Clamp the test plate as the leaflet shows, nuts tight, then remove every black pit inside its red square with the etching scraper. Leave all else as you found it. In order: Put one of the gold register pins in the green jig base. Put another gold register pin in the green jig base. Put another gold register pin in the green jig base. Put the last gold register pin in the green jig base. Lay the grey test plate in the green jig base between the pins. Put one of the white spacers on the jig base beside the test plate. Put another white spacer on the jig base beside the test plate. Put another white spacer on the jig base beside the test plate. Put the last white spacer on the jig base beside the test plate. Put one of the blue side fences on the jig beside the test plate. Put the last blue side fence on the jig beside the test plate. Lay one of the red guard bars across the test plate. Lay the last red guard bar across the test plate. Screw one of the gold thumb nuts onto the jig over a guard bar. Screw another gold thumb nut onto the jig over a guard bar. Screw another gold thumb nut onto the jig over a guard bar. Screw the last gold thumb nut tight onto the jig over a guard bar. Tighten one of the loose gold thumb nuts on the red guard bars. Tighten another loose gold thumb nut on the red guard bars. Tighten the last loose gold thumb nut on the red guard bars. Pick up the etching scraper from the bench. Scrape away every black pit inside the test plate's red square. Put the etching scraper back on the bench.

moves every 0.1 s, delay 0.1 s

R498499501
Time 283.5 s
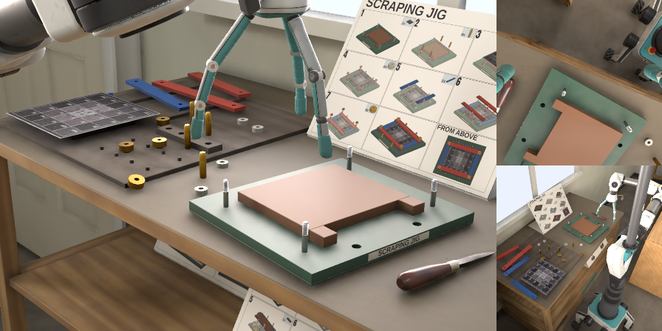C521 R507579486500600500441500581175t500404700i583548700m417548700e475518404

R498496501e498498498
R498489500e492482498
R498479500500500499500e487464499
R498469500e484451500
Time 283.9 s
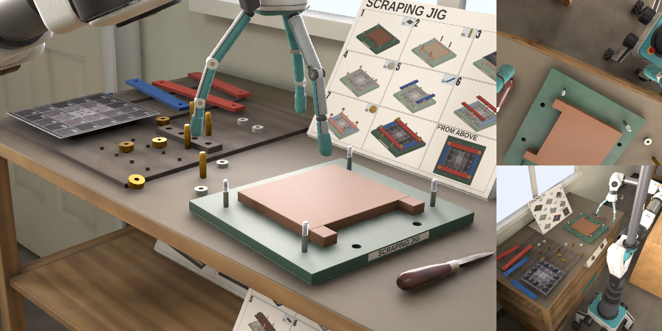C521 R507577486500600500441500581175t500404700i583548700m417548700e473512404

R498466501e484447501
R499467501e486450502
R499471501e489456502
R499473500e491460502
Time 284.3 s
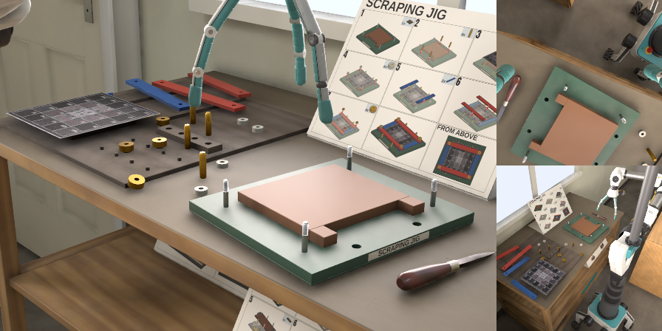C521 R507566486500600500441500581175t500404700i583548700m417548700e468494406

R499474501e492460502
R499475501e492458503
R499479501e492458504
R499487501e493468504
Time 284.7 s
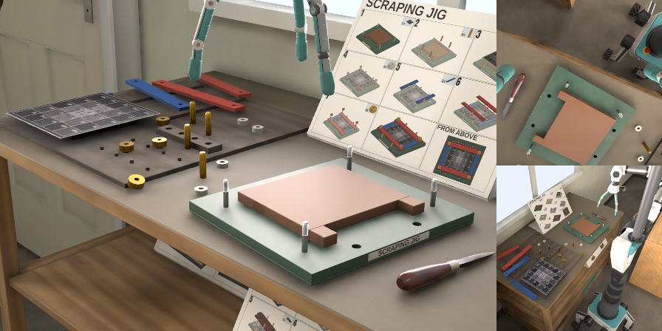C521 R507559486500600500441500581175t500404700i583548700m417548700e465479408

R499494500500500500500e495483502
hold
hold
hold
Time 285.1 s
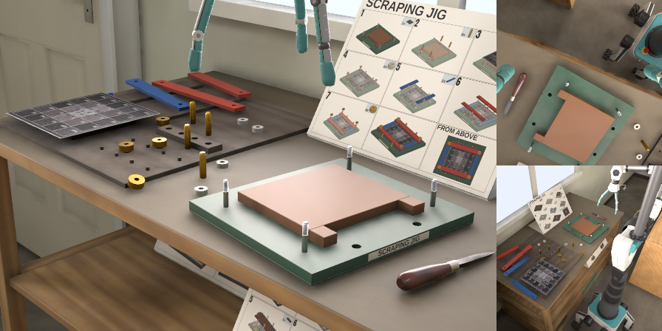C521 R507558486500600500441500580175t500404700i583548700m417548700e464474409

hold
hold
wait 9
Re509520492
Re517536488
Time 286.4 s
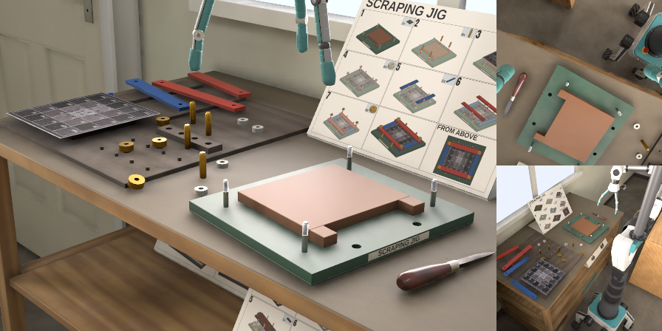C521 R507557486500600500441500581175t500404700i583548700m417548700e464475408

R499499501e523548486
Re524551489
Re522550491
Re520548493
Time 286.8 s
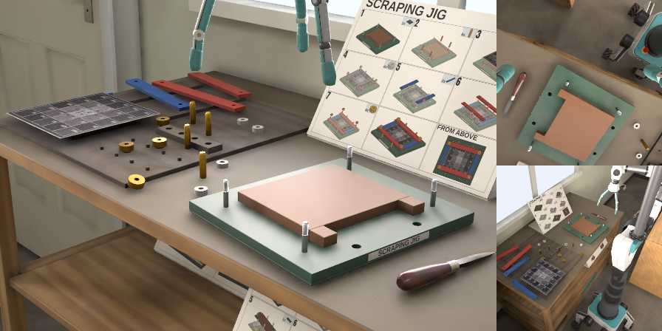C521 R507557486500600500441500580175t500404700i583548700m417548700e472489405

Re518544496
Re516540498
Re513534499
Re511530500
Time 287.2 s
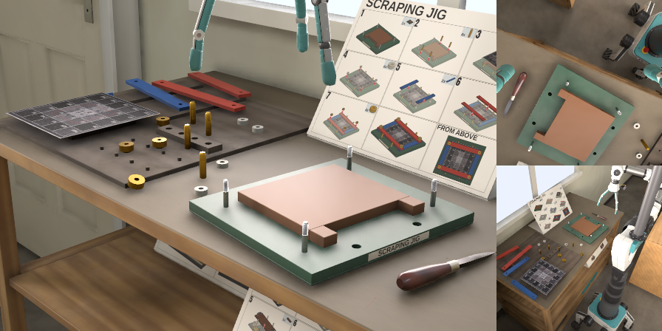C521 R507557486500600500441500580175t500404700i583548700m417548700e477501404

Re509527500
Re508524501
Re506521500
Re505519500
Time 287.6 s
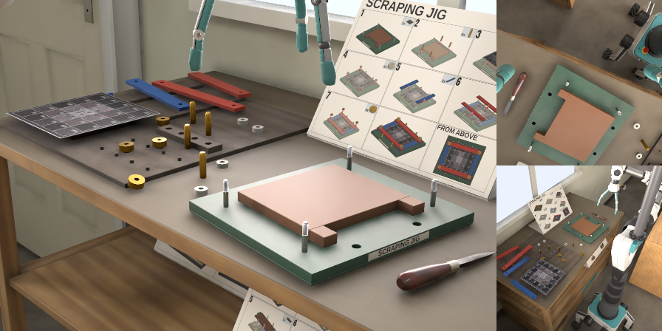C521 R507557486500600500441500581175t500404700i583548700m417548700e480508405

Re504518499
hold
Re504515501
hold
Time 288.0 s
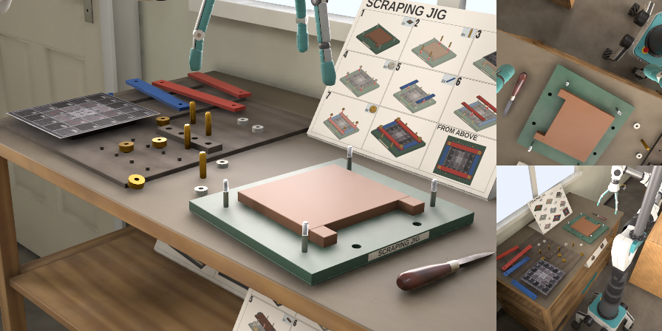C521 R507557486500600500441500581175t500404700i583548700m417548700e482511406

Re504515501
hold
Re503514500
hold
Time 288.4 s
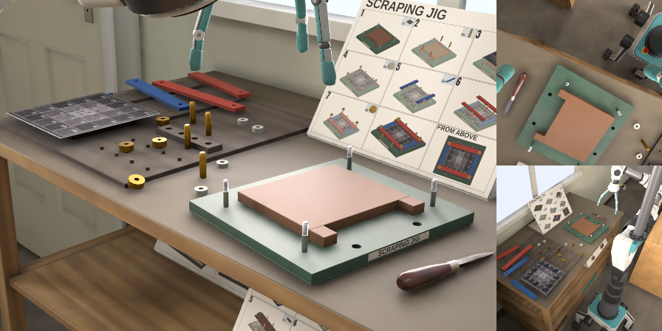C521 R507557486500600500441500580175t500404700i583548700m417548700e483514407

Re502512499
hold
hold
hold
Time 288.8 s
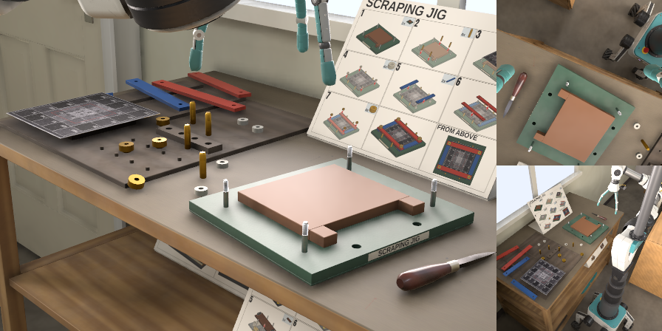C521 R507557486500600500441500581175t500404700i583548700m417548700e484517407

hold
hold
R494505512500491500500t500505500i496498500m504498500
R490512524500481500500t500510500i491495500m509495500
R485520539500471500500t500512500i490494500m510494500e513489517
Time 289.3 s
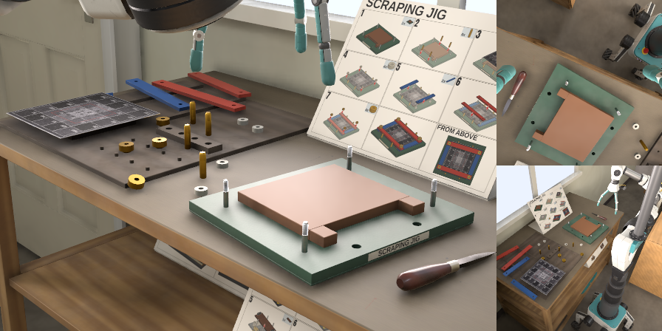C521 R506559489500600500435500576168t500410700i578545700m422545700e485516409

R483525548500464500500t500511500i491495500m509494500e515479522
R481527552500461500500t500511500i491495500m509495500e516472526
R480528553500459500500t500511500i491495500m510495500e516467530
R480528553501459500500t500511500i491495500m510495500e516467536
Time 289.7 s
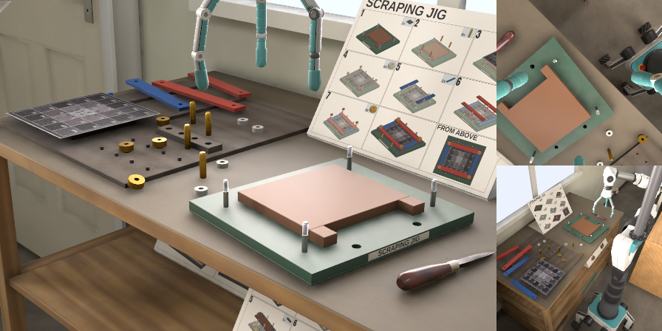C521 R501568504500600499410500543138t500425700i566538700m435538700e491507418

R480528553501458500500t500511500i491494500m509494500e515465541
R480528553501458500500t500511500i490494500m509494500e515467545
R480528553501458500500t500511500i490494500m510494500e514468551
R480528553501459500500t500511500i490495500m510495500e514474554
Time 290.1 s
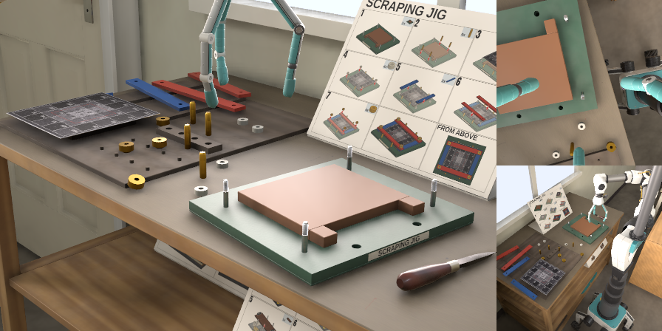C521 R495577522500600499400500497109t500440700i553530700m447530700e497495434

R481528553501459500500t500511500i490495500m510495500e512476558
R481529553501459500500t500511500i490494500m510494500e511482560
R481529553501459500500t500512500i490494500m510494500
R480529553501459500500t500512500i490494500m510494500
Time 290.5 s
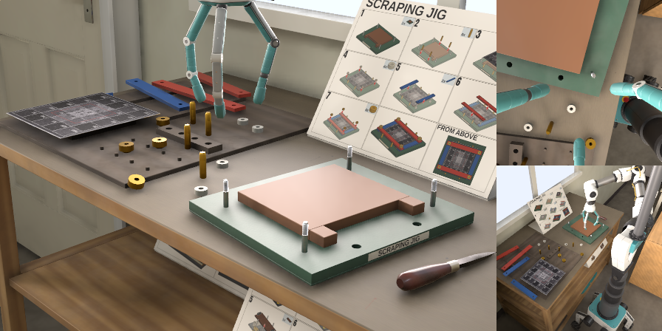C521 R490587539500600499412499453079t500455700i541523700m460523700e501487456

R480528554501458500500t500512500i490494500m511494500
R480528554501458500500t500512500i489494500m511494500
R480529552501459500500t500513500i489494500m511494500e509524555
R484526542502465501500t500511500i489494500m511494500e511536538
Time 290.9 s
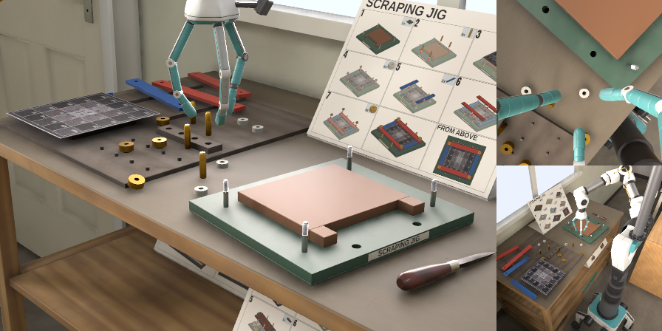C521 R484596556500600499442499418047t500472700i527516700m473516700e503490477

R489518526502477501500t500506500i495497500m505497500e509531520
Rt500503500i495497500m505497500e506520504
R498501503t500504499i495497499m505497499
Rt500508498i490494497m510494497
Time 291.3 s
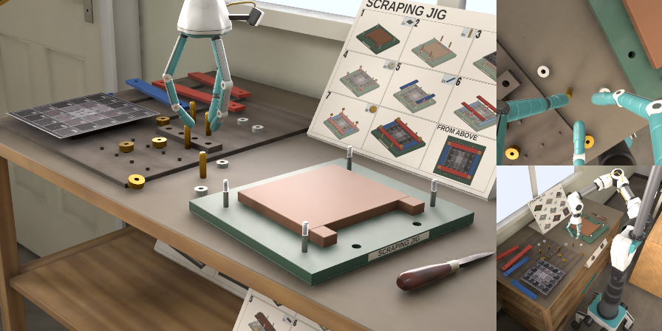C521 R481601563499600500460500408030t500479700i519511700m482511700e505498482

Rt500499500i499500500m500499500
Rm497502501
hold
Rt500499500
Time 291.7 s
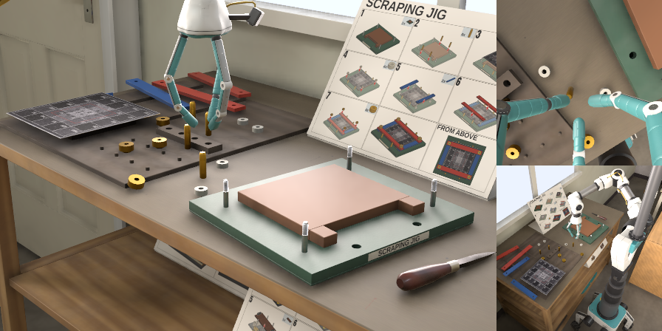C521 R481601563499600501460500408029t500479700i518511700m482511699e506498482

Ri501500500
R497498500
hold
hold
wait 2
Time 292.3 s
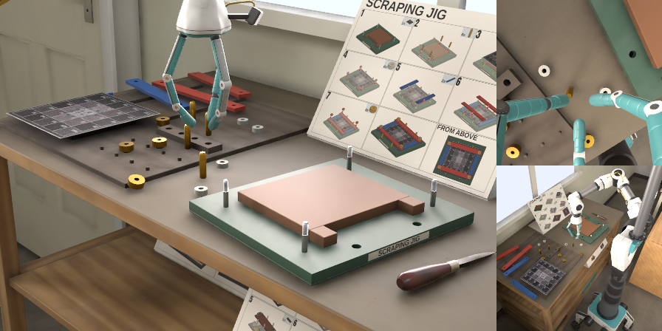C521 R481601563499600501460500408030t500479699i518511700m482511700e505498482

R498488500
R498478500
R498467501
R498464500e496487491
R498467500e497490492
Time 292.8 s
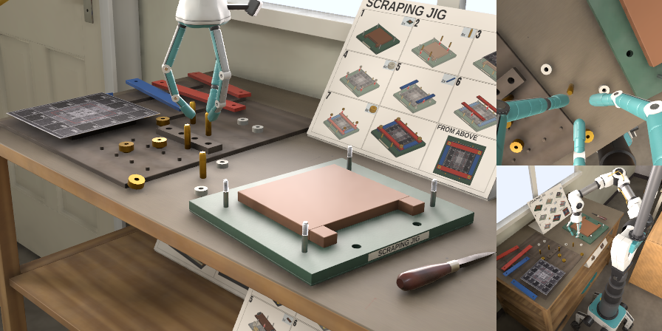C521 R481594563499600501460500408030t500479699i518511700m482511700e504493481

R499473500e498493492
R499482500
hold
hold
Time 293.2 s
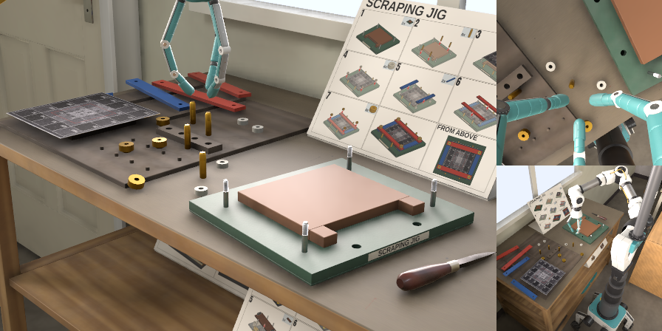C521 R481586563499600501460500408030t500479699i518511700m482511700e503491479

hold
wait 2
R500498499500501499500
R502497497
R505495495500503499500
